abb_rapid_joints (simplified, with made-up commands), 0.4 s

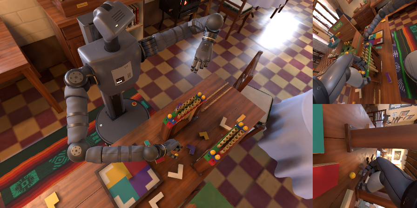R joints 72 33 -82 87 -78 36 87, 613 -1 817, 64 31 -71, -44 90 0, 20, tips 15 22 125, 15 71 126, 6 43 74, -10 40 66, -21 39 59. L joints 125 77 -83 111 127 -88 -14, 380 280 1121, 2 -2 -100, -49 87 -2, 25, tips 15 -27 124, 24 -67 125, 6 -67 126, -10 -40 66, -22 -38 59. Torso joints 569. Base. Camera 685 -312 1730, -36 40 -84, 65 75 8
T_ROB_R: MoveAbsJ [71.7,32.9,-81.8,87.1,-77.8,36.4,87.3], v10, fine, tool0;
T_ROB_R: g_MoveTo 19.6;
T_ROB_R: Set_thumb [14.9,22.5,124.6];
T_ROB_R: Set_index [14.9,71.1,125.8];
T_ROB_R: Set_middle [6.1,43.0,73.9];
T_ROB_R: Set_ring [-10.1,40.4,66.0];
T_ROB_R: Set_little [-21.2,39.2,59.4];
T_ROB_L: MoveAbsJ [125.4,76.8,-82.5,111.5,126.8,-87.7,-14.3], v10, fine, tool0;
T_ROB_L: g_MoveTo 24.9;
T_ROB_L: Set_thumb [14.7,-27.0,124.5];
T_ROB_L: Set_index [23.5,-66.7,125.2];
T_ROB_L: Set_middle [6.0,-67.3,125.8];
T_ROB_L: Set_ring [-10.1,-40.3,65.6];
T_ROB_L: Set_little [-21.7,-38.5,59.2];
Set_torso [568.7];
Set_base [0.0,0.0,0.0];

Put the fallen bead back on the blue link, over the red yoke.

T_ROB_R: MoveAbsJ [68.5,30.7,-77.8,80.8,-69.8,43.8,72.1], v80, fine, tool0;
T_ROB_R: g_MoveTo 17.2;
T_ROB_R: Set_thumb [14.9,25.5,124.6];
T_ROB_R: Set_index [14.7,67.6,125.8];
T_ROB_R: Set_middle [6.1,43.1,74.1];
T_ROB_R: Set_ring [-10.2,40.4,65.4];
T_ROB_R: Set_little [-21.6,39.3,59.6];
T_ROB_L: Set_thumb [14.7,-27.3,124.5];
T_ROB_L: Set_index [23.5,-66.8,125.7];
T_ROB_L: Set_middle [5.9,-67.6,125.8];
T_ROB_L: Set_ring [-10.2,-40.8,65.0];
T_ROB_L: Set_little [-21.3,-38.5,59.1];
